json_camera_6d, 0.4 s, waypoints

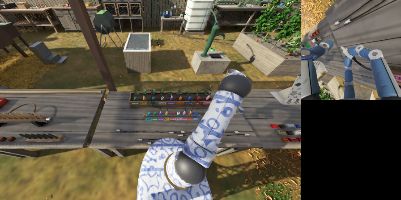R 621 83 764, 49 70 52, -48 -28 83, 35, tips 0 -52 147, 11 -4 141, -12 -1 142. Base. Head 0 51. Camera 826, 0 -63 -78
{"arm": {"position": [0.621, 0.083, 0.764], "rotation": [-0.722, 0.663, -0.198, -0.483, -0.279, 0.830], "gripper": 0.035, "thumb": [0.000, -0.052, 0.147], "index": [0.011, -0.004, 0.141], "middle": [-0.012, -0.001, 0.142]}, "base": [0.000, 0.000, 0.000], "head": [-0.005, 0.893]}

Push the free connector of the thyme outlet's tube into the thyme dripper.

{"arm": {"position": [0.535, 0.017, 0.751], "rotation": [-0.851, 0.516, 0.092, -0.316, -0.645, 0.696], "gripper": 0.031, "thumb": [0.000, -0.052, 0.147], "index": [-0.009, -0.004, 0.130], "middle": [0.008, -0.005, 0.130]}, "base": [0.000, 0.000, 0.000], "head": [-0.004, 0.893]}
